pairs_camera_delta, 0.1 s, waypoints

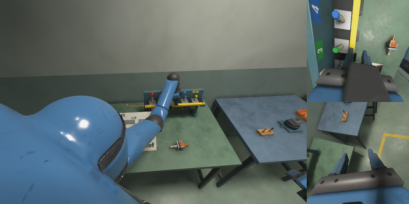R 537 294 436, 47 27 84, 49 71 -50, 61. L 169 3 904, 20 67 72, 3 73 -68, 28. Base. Head 46 42. Camera 870, 0 -74 -67

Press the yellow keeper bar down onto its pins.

R: position x=+1 y=+0 z=-1 | L: position x=+57 y=+93 z=-33 rotation rx=+9.9 ry=+7.2 rz=+5.1 grip=+42 | base forward=+1 left=+0 turn_left=+0.0 | head pan=-0.4 tilt=+0.0
